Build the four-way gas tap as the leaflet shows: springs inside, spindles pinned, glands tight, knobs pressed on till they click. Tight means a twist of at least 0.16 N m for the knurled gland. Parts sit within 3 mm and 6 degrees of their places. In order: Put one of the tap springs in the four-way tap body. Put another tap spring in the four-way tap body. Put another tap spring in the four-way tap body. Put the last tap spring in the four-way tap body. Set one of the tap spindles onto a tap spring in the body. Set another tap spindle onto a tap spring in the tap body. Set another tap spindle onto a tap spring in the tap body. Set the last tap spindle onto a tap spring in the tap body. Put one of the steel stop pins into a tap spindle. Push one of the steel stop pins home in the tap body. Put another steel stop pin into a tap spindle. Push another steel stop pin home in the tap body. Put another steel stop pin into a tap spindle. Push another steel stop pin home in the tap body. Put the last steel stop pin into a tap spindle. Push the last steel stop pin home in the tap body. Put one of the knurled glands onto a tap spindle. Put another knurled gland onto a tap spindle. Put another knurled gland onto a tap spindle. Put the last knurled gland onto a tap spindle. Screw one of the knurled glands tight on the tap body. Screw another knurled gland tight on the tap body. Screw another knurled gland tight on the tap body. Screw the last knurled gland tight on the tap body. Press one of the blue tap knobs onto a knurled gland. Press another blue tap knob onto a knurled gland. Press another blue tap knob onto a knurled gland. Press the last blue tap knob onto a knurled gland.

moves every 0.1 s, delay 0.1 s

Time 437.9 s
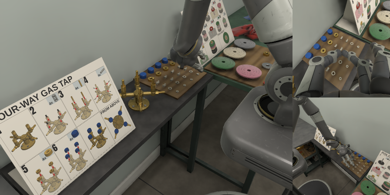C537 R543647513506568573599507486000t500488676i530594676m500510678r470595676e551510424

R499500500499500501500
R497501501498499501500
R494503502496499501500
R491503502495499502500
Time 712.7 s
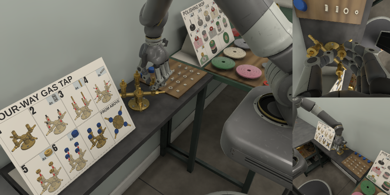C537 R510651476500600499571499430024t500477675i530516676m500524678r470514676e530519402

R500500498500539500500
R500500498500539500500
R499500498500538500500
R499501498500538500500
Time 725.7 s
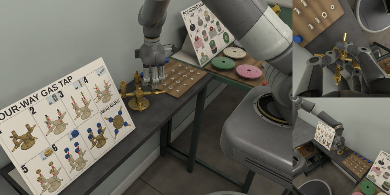C537 R508651477499600500521500402020t500483674i530493671m500527678r470494672e527522400

R507500497500515500500m500476491
R507500497499516500500
R508500497499516499500i500503503
R508500497500516499500t500524488i500503503m500482495
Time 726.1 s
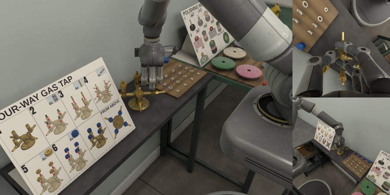C537 R508651477498600500499500400019t500483674i530491669m500525678r470494672e526523399

R508500496500513499500
R508501496499509499500
R501499499500496500500i500504502
Rm500481494
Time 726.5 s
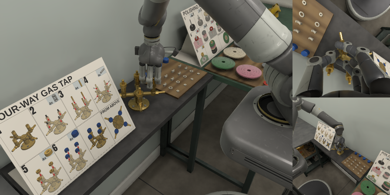C537 R508651478499600500486500401019t500485674i530491670m500527679r470494672e525523399

Rt500524488i500500501m500478493r500498500
hold
hold
R500500500500500500500
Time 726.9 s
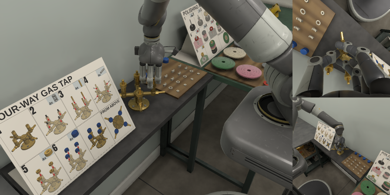C537 R508651478498600500490500400018t500486674i530491670m500527679r470493672e525523399

hold
Rt500524488m500475492r500499500
hold
R500500500500500500500
hold
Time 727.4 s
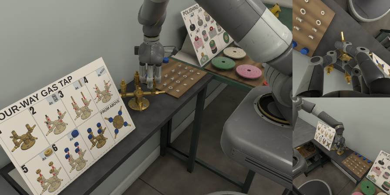C537 R508651478499600500491500400017t500487674i530490670m500528679r470492672e525524400

Ri500500501m500473491r500498500
hold
Rt500516492m500480495r500499500
Rt500505498i500501500m500494499r500501500
Rt500499500i500502500m500501500r500502500
Rt500498500i500503500m500502500r500504500
Rt500497500i500505501m500503500r500505501
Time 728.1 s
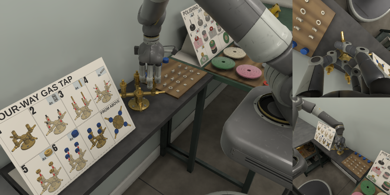C537 R508651478499600500490500400020t500486675i530490669m500530680r470491672e525524400

Rt500496499i500508502m500504499r500507501
Rt500485500i500529506m500510498r500527504
Rt500478500i500542507m500511498r500525504
Rt500484501i500545508m500506499r500529505
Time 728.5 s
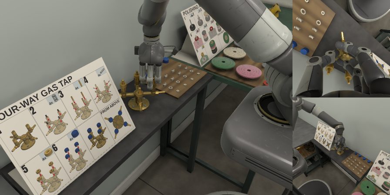C537 R508650478499600500491500400035t500478674i530498669m500536679r470506674e525524400

Rt500492501i500541508m500499500r500518503
Rt500499501i500528503m500494500r500512502
Ri500502502m500493500
Ri500491501m500493500
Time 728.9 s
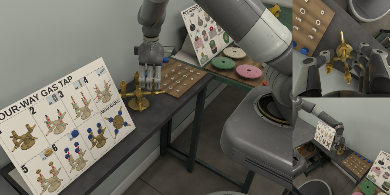C537 R508651478499600500491500400047t500466676i530543677m500537678r470529678e525524399

hold
Ri500492500r500501500
hold
R501500499
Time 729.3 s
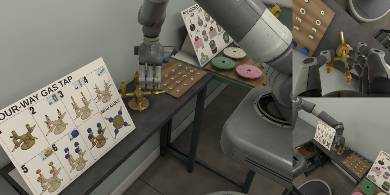C537 R508651478499600500491500400041t500467676i530532678m500531678r470530678e525524399

R504500496
R506500493
R506501494
R505501496
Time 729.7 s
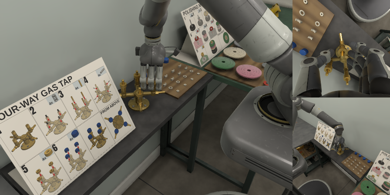C537 R510651476499600500491500400041t500467676i530531678m500531678r470531678e526523398

R502500498
R501500499
hold
hold
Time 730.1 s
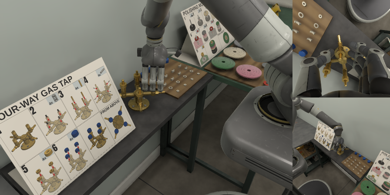C537 R511651475499600500491500400041t500467676i530531678m500531678r470531678e526522398

Rt500501500i500499500m500499500
Rr500499500
R500500500500499499500
R500500500500492499500
R500500500500483500500
R500499500499472500500
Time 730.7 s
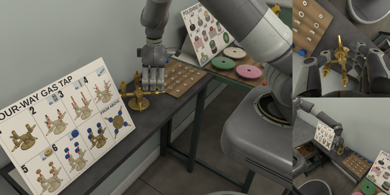C537 R511651475500600500500500400039t500468676i530530678m500530678r470530678e527522398

R500500500499462500500
R500500501500458500500
R500499500500460500500
R500499500500471500500
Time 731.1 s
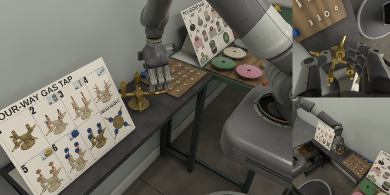C537 R511651475500600499555499416039t500468676i530530678m500530678r470530678e530519402

R500500500500483501500
R500500500500493500500
hold
hold
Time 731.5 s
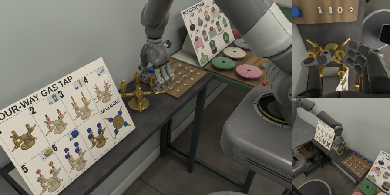C537 R511651475500600499572499431039t500468676i530530678m500530678r470530678e531518403

Rt500505500i500495500m500495500r500495500
Rt500512500i500488500m500488500r500488500
Ri500488500m500488500r500488500
Rt500502499i500499499m500499499r500500499
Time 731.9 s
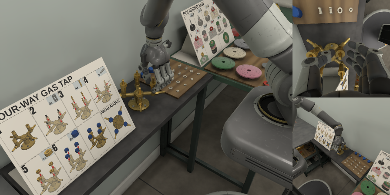C537 R511651475500600499572499431028t500472676i530524678m500524678r470523678e531518403

Rt500507496i500500498m500500498r500501498
Rt500516492i500497497m500495496r500498497
Rt500522491i500492497m500491497r500492497
Rt500520492
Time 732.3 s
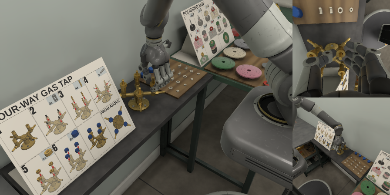C537 R511651476500600499572499431024t500475675i530520676m500522677r470520676e531518403

Rt500520492i500494498m500489497r500493499
Rt500520492i500496499m500487496
Ri500497500r500497500
Ri500497500m500486496r500498500
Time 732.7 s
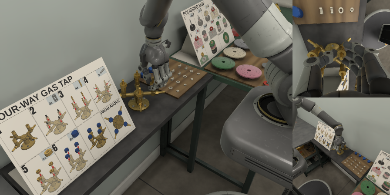C537 R510651476500600499572499431023t500477674i530513674m500523677r470513674e531518403

hold
hold
R503500497500502500500
R503500497500504500500
R503499497500506500500
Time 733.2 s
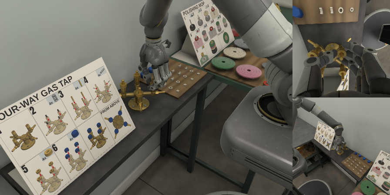C537 R510651476500600499571499429023t500477674i530510674m500523677r470511674e531519403

R503499497500507500500
R503500497500508500500
R503499497500508500500
R503499497500508500500t500520493
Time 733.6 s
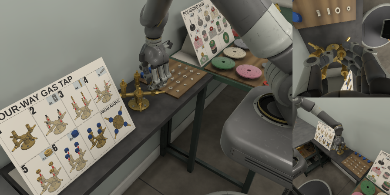C537 R510651476500600500562500422023t500477674i530510674m500523677r470511674e530519402

R503500497499508500500
R503500497499508500500m500485496
R503500498500508500500t500520492
R504500497500508500500
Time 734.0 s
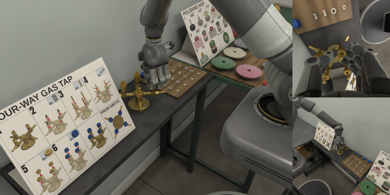C537 R510651476499600499553500415023t500477675i530510674m500524678r470511674e529519401

R504500497500508499500
R503500497500506499500m500485495
R504500497500504500500
R504500498500504500500
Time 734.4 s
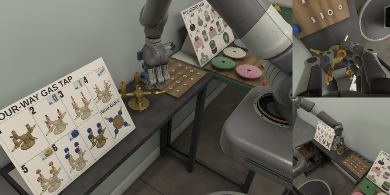C537 R510651476499600500545500411023t500477675i530510674m500523678r470511674e529520401

R504500498499504500500
R504500497499503499500
R505500497500503499500
R504500497500503500500
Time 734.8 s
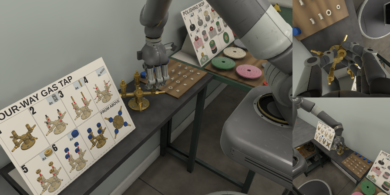C537 R510651476500600499541500409023t500477675i530510674m500523678r470511674e529520400

R504500497500503500500
R505500498500504500500
R505500498499504499500
R504500497499503499500t500519492
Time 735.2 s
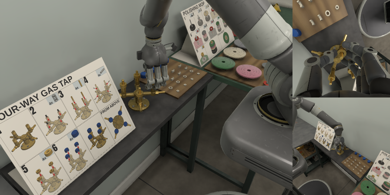C537 R510651476499600500537500407023t500477675i530510674m500523678r470511674e528520400

R504500497500504500500m500484494
R504500497500506500500
R504500497500507499500
R503500497500508499500
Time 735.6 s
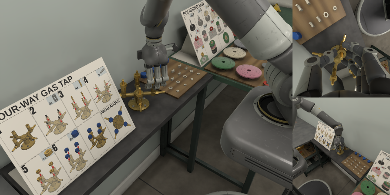C537 R510651476499600500531500405022t500477675i530510674m500523678r470511674e528521400

R503500497499508500500
R503500497499508500500
R503500497500508500500
R503500497500506500500
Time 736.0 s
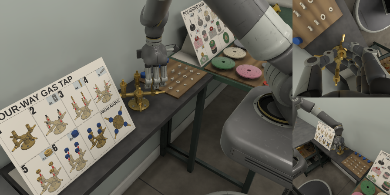C537 R510651476499600499520500402023t500477675i530510674m500523678r470511674e527521399

R504500497500504499500
R504500497500504499500
R504500497499503500500
R504500497499503500500
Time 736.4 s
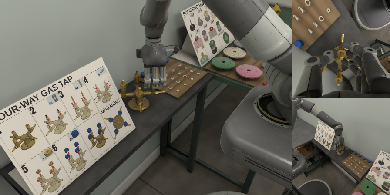C537 R510651476499600500514500401023t500477675i530510674m500523678r470511674e527521399

R503500497500504499500
R503501497500506499500t500519493
R503501497500507500500
R502500497500508500500
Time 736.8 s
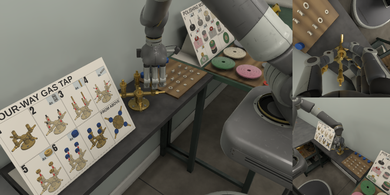C537 R510651476499600500507500400023t500478675i530510674m500523678r470511674e527522399

R502500497499508500500
R502501497499508500500
R502501496500508500500
R501500496500506499500t500518493m500483494
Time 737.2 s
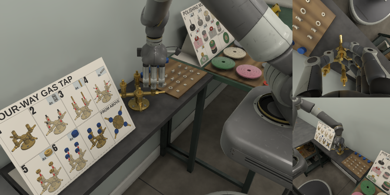C537 R511651476499600500495500400022t500478675i530510674m500524678r470511674e526522398

R500500496499504499500
R500500497499503500500
R500500497500503500500
R500500497500503500500t500520492i500498500m500481494r500497500
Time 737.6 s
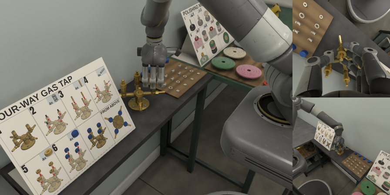C537 R511651476499600500489499401022t500478675i530510674m500524678r470511674e526523398

R500500497500503500500
R500500497500505500500
R499500496500507500500
R499501496500506500500
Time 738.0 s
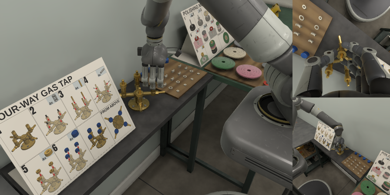C537 R511651476499600500483500401022t500478675i530509674m500524678r470509674e525523398

R499501496499504500500
R499500497499503500500
R499501497500503500500
R498501497500503500500
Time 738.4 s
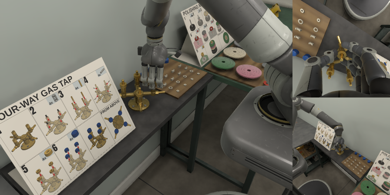C537 R511651476499600500477499403022t500478675i530509674m500524678r470508674e525523398

R498500497500503500500
R498500497500505500500
R498500497500508500500
R498501497500508500500
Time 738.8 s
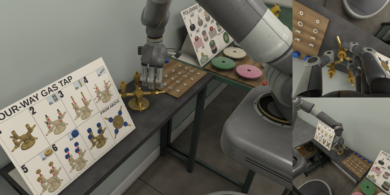C537 R511651476499600500471500404022t500478675i530509674m500524678r470508674e525524397

R498501497500508500500
R498500497500508500500
R498500497500508500500
R498500497500506501500
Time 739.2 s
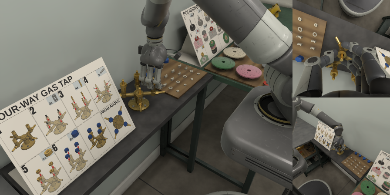C537 R511651476500600500460500408022t500478675i530509674m500524678r470508674e524524396

R498500497500504501500
R497500498500503500500
R497500498500503500500i500499500m500479493r500499500
R497500498500503500500
